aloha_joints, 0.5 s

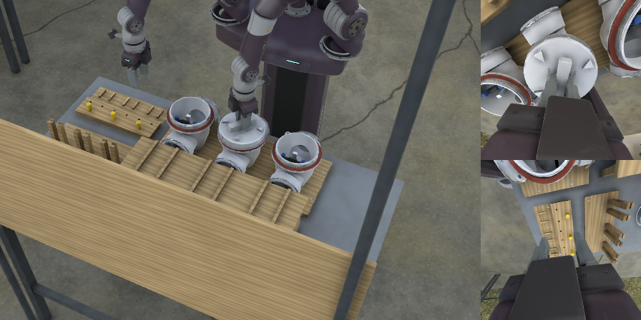R joints 34 8 49 94 0 29 -124, 337 -377 238, -1 0 -100, 100 0 -1, 50. L joints -37 24 39 99 1 18 -1, 332 -15 186, 0 0 -100, -60 -80 1, 20. Torso joints 832. Base. Camera 1574 491 1559, -61 -25 -76, -41 91 3
[-0.641, 0.423, 0.684, 1.727, 0.018, 0.306, -0.025, 0.21, 0.596, 0.147, 0.859, 1.644, -0.003, 0.501, -2.167, 0.53, 0.832, 0.000, 0.000, 0.000]

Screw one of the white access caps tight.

[-0.644, 0.420, 0.688, 1.729, 0.000, 0.298, -1.122, 0.00, 0.597, 0.146, 0.859, 1.644, -0.003, 0.500, -2.167, 0.53, 0.832, 0.000, 0.000, 0.000]
